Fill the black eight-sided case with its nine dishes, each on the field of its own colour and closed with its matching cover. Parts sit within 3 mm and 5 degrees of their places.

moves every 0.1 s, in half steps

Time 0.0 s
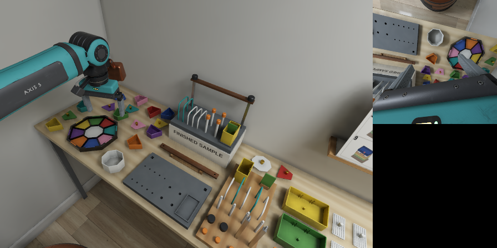C542 R436617390500600500401500513110

R498498498
E502510
E506536
E512568
E516595
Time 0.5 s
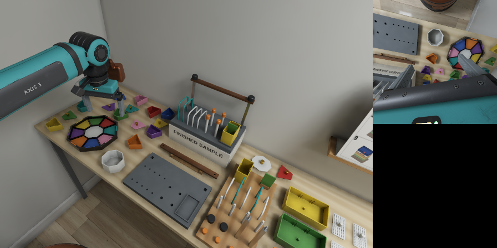C542 R436617390500600500401500513110

E518604
E516591
E511560
hold
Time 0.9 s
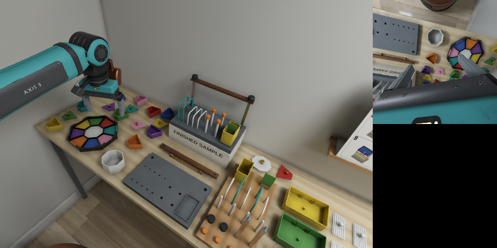C542 R436617390500600500401500513110

hold
hold
hold
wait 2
R500506500500498500500
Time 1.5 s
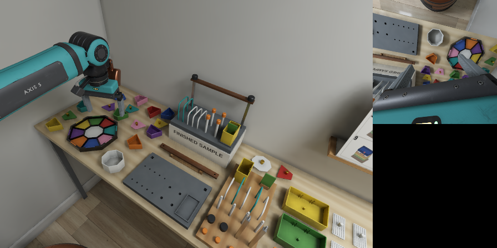C542 R436617390500600500401500513110

R502518504500496500500
R508544513500488500500
R513568525500480500500
R520590534500472500500
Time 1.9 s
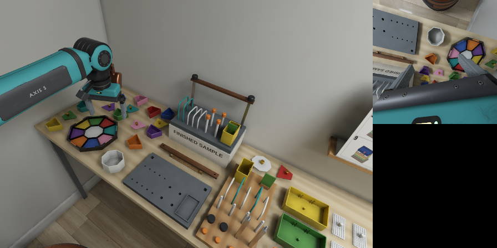C542 R438624392500600500400500507110

R523598543500468500491
R525604545500466500500
R525602547502464500486
R525604546502464500500
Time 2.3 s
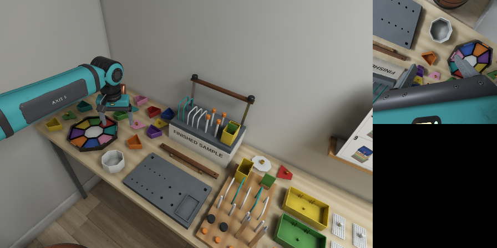C542 R442641400500600499401500487093

R524604546502464500491
R526604546500464500500
R526604545500464498492
R523600542501468498500
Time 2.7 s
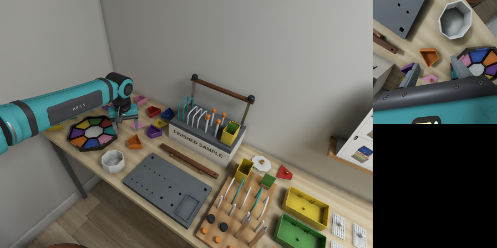C542 R447660408500600500406500466076

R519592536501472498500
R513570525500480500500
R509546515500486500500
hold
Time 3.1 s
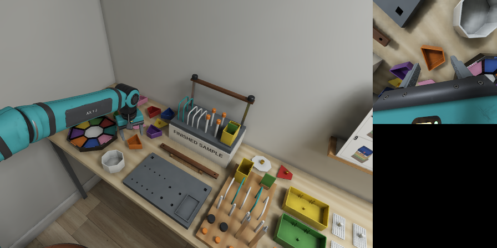C542 R450673413500600499411500454076

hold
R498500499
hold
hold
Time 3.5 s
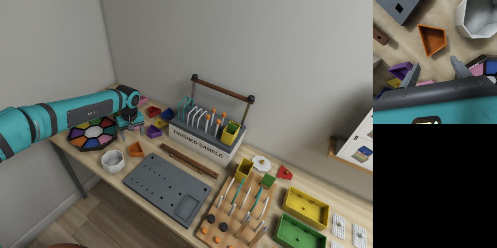C542 R450674413500600500412500452076

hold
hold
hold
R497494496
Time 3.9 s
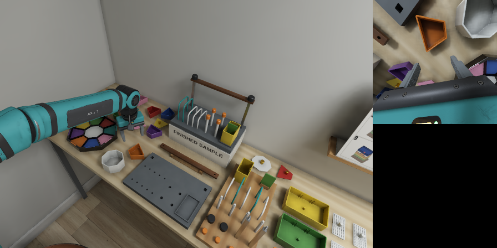C542 R450674413500600500412500453076

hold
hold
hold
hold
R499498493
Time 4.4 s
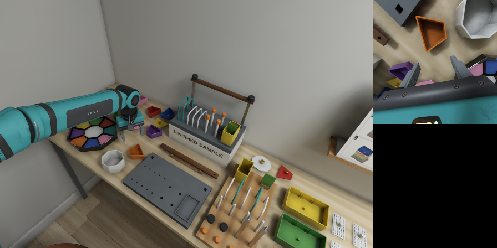C542 R450674413500600500412500453076

R501500485
R508502464
R516504445
R521504432502502501500
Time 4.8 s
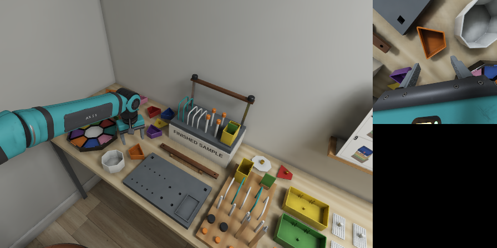C542 R452675407500600500412500453076

R522506430
R516506445
R509504462
R503512481
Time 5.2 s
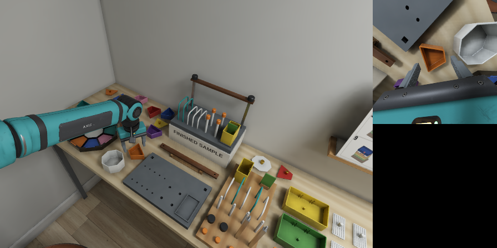C542 R454676398499600500412500453076

R500520491
R499528497
R498530499
R498526499
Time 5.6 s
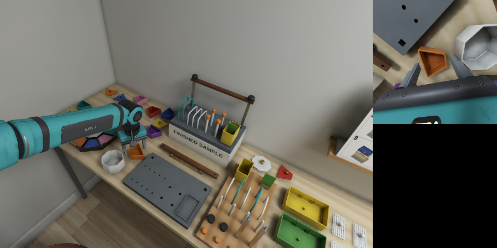C542 R454681398500600500412500453076

R498520499
hold
R499504497
R499500497
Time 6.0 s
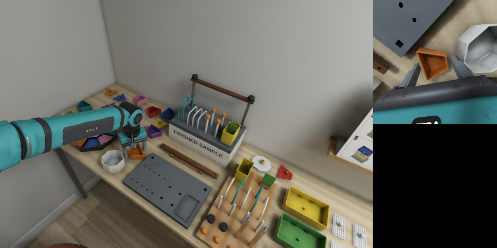C542 R455683398500600500412500453076

R499498497500500500460
R498498499500500500460
R498498499500500500460
R498498499501500498490
R498498499501500498490
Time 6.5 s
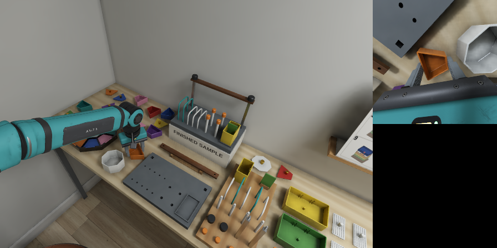C542 R455683398500600500412500453058

R498498499500500500490
hold
hold
hold
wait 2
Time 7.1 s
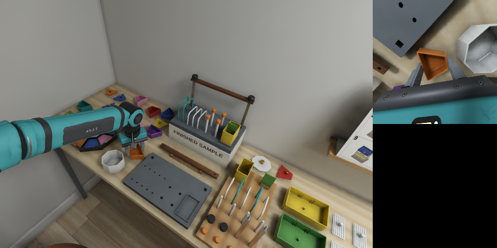C542 R455683398500600500412500453058

R494486503501506498500
R485472510501516498500
R468442526500538500500
R449420544500560500500
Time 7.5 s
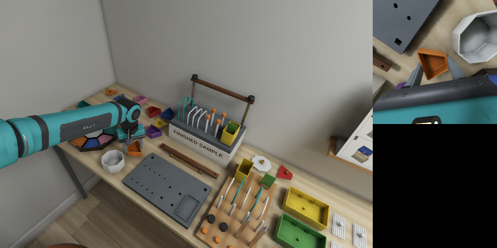C542 R452678401500600500406500466058

R428420559500584500500
R414440563500600500500
R404466561502610500500
R401484554502614500500
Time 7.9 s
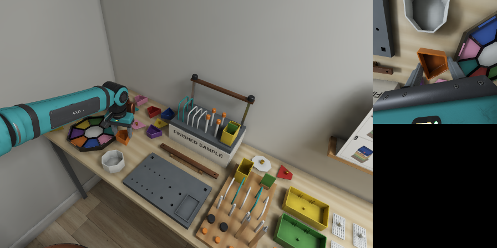C542 R437669411500600500403500523058

R398492546502614500500
R396496536501614502500
R394496527501616502500
R394498516501616502500
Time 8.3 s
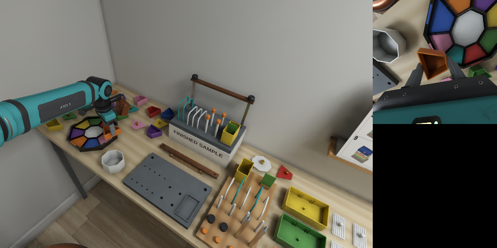C542 R420668418500600500439500579058

R391496506500616500500
R390498498500614500500
R387498489500614500500
R388498479502612500500
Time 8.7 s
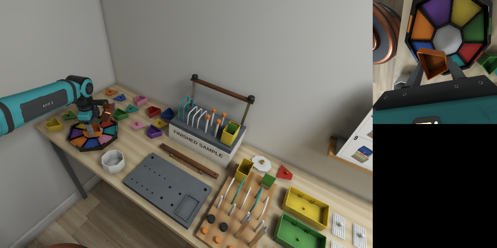C542 R401668417501600500502500600058

R394496473502604502500
R406498469500592502500
R434498476501566502500
R458498482498542501500
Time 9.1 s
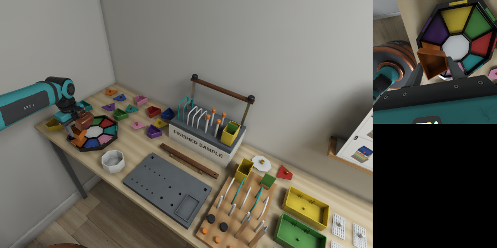C542 R386668413501600501549499587058

hold
R492498495500508500500
hold
hold
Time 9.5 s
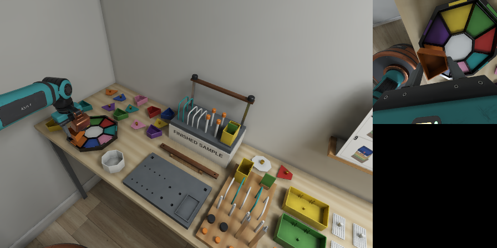C542 R385668412501600500554499584058

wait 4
R503496498
hold
hold
hold
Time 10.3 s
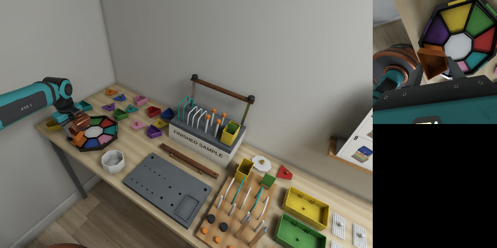C542 R385668412501600500554499584058

R499498498
hold
R499500498
R499508498501500502500
R499516498
R499526498
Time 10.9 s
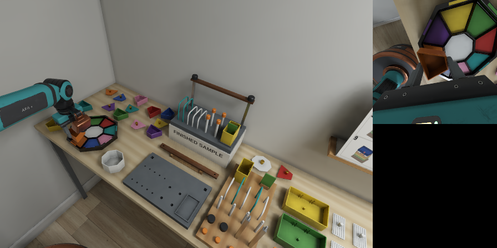C542 R385670412500600501554499584058

R499530498
R499534498
R499532498
R501528497
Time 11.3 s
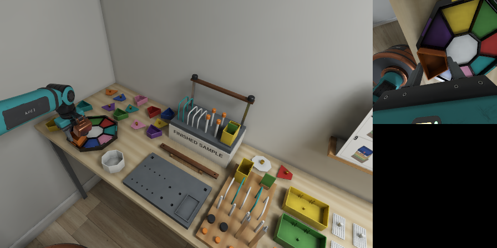C542 R385676412500600501554499584058

R501522497
R501518497
R499514498
R499508498
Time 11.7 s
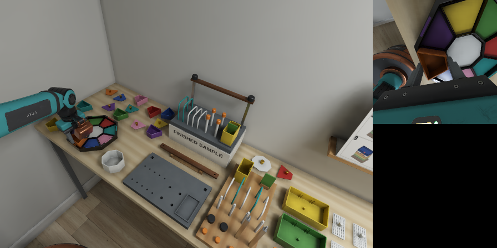C542 R385680412500600501554499584058

R499504498
hold
hold
R501502497500500500513
hold
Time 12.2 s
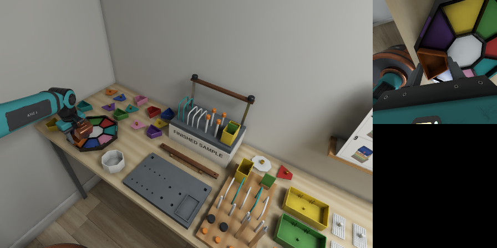C542 R385680412500600500554499584066

hold
R500496500
R497490502501500502500
R491478504500502504500
